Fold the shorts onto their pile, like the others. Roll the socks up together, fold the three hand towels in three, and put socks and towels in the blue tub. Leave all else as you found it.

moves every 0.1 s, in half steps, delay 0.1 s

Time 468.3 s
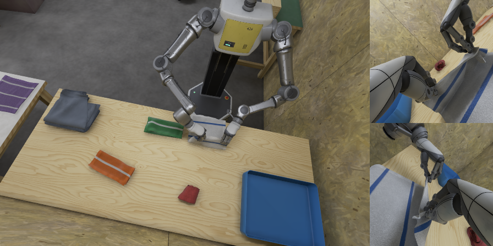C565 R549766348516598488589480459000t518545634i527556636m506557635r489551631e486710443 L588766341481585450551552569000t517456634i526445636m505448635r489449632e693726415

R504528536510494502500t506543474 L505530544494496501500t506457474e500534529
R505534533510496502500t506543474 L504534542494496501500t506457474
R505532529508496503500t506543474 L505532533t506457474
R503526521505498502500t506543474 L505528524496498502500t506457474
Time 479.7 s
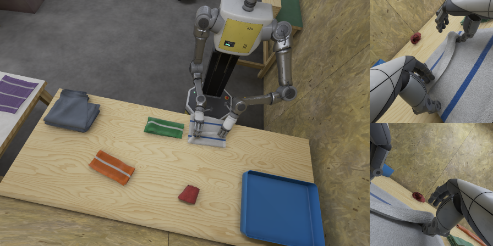C565 R548776357488567426490425434054t513516634i524586635m506586635r488586631e547768497 L593782366499600493551506586054t513484634i525415635m507415635r489414631e691728417

hold
R503500501
R506502499e486498493
R509502500500498500500e479498492
R512502501e481498491
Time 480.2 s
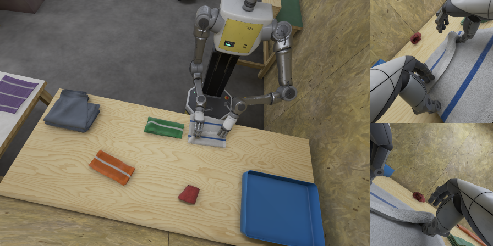C565 R549776357488567426490425434054t513516634i524586635m506586635r488586631e546768496 L593782366499600493551506586054t513484634i525414635m507415635r489414631e691728417

R513500500e485498492
R515498499e486498489
R514498498e488498488
R512500497e487498486
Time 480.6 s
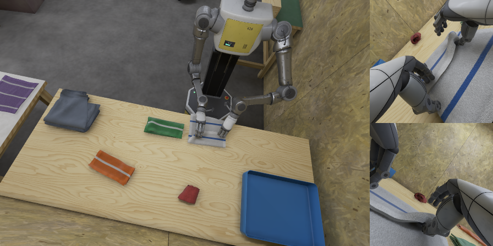C565 R551777357489567426490426434054t513516634i524586635m506586635r488586631e543768495 L593782366499600493551506586054t513484634i525415635m507415635r489414631e691728417

R510498498e485498487
R509498500e484498490
Re489498492
hold
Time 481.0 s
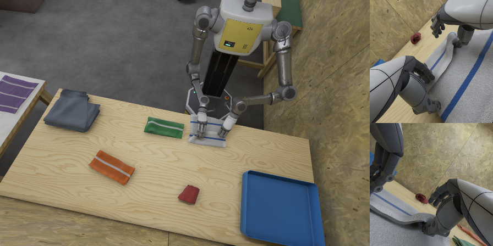C565 R554777356489567426490425434054t513516634i524586635m506586635r488586631e540767494 L593782366499600493551506586054t513484634i525415635m507415635r489414631e691728417

hold
R504498500e495498494
R509498500e489496490
R513498500502500499500e490496489
